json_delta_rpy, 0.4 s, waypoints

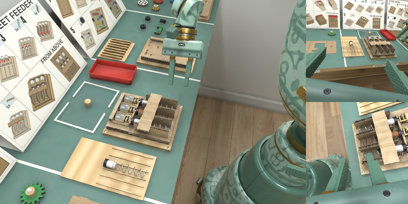R 340 -246 938, 29 54 -79, 80 -59 -10, 34. L 333 163 1036, 61 -75 -24, -79 -61 -10, 110. Base. Camera 611 238 1459, -24 -62 -75, -94 35 2

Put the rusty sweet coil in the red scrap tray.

{"right": {"position": {"x": 31.0, "y": 19.6, "z": -4.0}, "rotation": {"roll": -17.1, "pitch": 7.2, "yaw": 7.8}, "grip": 0.15}, "left": {"position": {"x": 0.1, "y": 0.1, "z": -0.1}}}
